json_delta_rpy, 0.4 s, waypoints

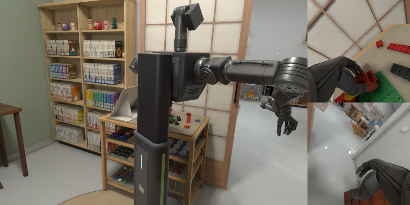R 403 -400 199, 0 0 -100, 99 -17 0, 41, tips 13 12 105, 20 66 106, 5 66 105, -8 33 55, -18 33 50. L 403 501 103, 1 1 -100, -86 -52 -1, 26, tips 13 -20 104, 21 -58 105, 5 -59 105, -8 -34 48, -18 -35 43. Base. Camera -644 -793 578, 55 80 -25, 83 -56 3

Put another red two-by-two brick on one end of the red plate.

{"right": {"position": {"x": 0.3, "y": 0.3, "z": 0.1}, "grip": 0.52, "thumb": {"thumb_x": 0.1, "thumb_y": -0.5, "thumb_z": 0.0}, "index": {"index_x": 0.0, "index_y": 0.1, "index_z": 0.0}, "middle": {"middle_x": 0.0, "middle_y": 0.1, "middle_z": 0.0}, "ring": {"ring_x": 0.0, "ring_y": 0.1, "ring_z": -0.5}, "little": {"little_x": 0.2, "little_y": 0.0, "little_z": 0.0}}, "left": {"position": {"x": -0.4, "y": -1.1, "z": -7.3}, "grip": 0.14, "thumb": {"thumb_x": 2.2, "thumb_y": -21.7, "thumb_z": -6.6}, "index": {"index_x": -1.5, "index_y": 11.1, "index_z": -2.9}, "middle": {"middle_x": -0.4, "middle_y": 10.2, "middle_z": -3.3}, "ring": {"ring_x": -0.1, "ring_y": 0.3, "ring_z": 0.6}, "little": {"little_x": 0.3, "little_y": 0.0, "little_z": 0.0}}, "base": {"forward": 0.0, "left": -0.1, "turn_left": 0.0}}
